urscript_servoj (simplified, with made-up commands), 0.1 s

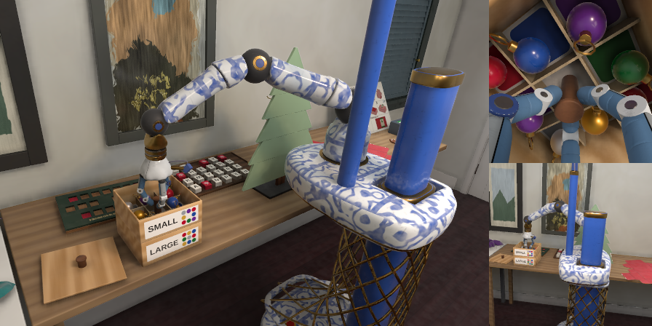R joints -55 64 23 62 -26 57 -37, 305 559 137, 2 2 -100, -45 90 1, 18, tips 0 -18 146, 14 8 146, -14 8 147. Torso joints 595. Base. Camera -538 944 707, 69 -59 -43, -63 -78 6
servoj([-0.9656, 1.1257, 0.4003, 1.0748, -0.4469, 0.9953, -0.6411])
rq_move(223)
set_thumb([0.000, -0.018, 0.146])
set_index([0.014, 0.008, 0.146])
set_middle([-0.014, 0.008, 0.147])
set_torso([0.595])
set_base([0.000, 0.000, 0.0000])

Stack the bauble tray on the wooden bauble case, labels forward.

servoj([-0.9661, 1.1277, 0.3990, 1.0761, -0.4477, 0.9926, -0.6398])
rq_move(220)
set_thumb([0.000, -0.019, 0.146])
set_index([0.014, 0.009, 0.146])
set_middle([-0.016, 0.009, 0.147])
set_base([0.000, 0.000, 0.0001])
